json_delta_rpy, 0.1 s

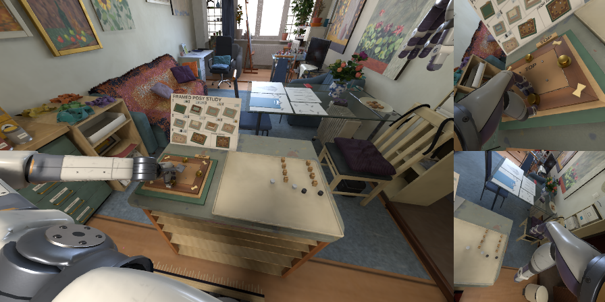R 590 -161 544, 0 0 -100, 100 0 0, 96, tips 15 -12 123, 21 106 124, 4 106 125, -13 107 122, -28 104 102. L 398 431 57, 0 -1 -100, -87 -50 1, 29, tips 15 -25 124, 23 -69 125, 6 -69 125, -10 -41 66, -21 -39 59. Base. Head 25 41. Camera 126 35 599, 68 32 -66, 42 -91 0

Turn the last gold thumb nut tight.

{"left": {"position": {"x": 0.4, "y": -0.2, "z": 0.3}, "rotation": {"roll": 0.1, "pitch": -0.1, "yaw": 12.0}, "grip": 0.22, "thumb": {"thumb_x": 0.0, "thumb_y": -2.1, "thumb_z": 0.0}, "index": {"index_x": 0.0, "index_y": 2.5, "index_z": 0.0}, "middle": {"middle_x": 0.0, "middle_y": 2.5, "middle_z": 0.0}}}
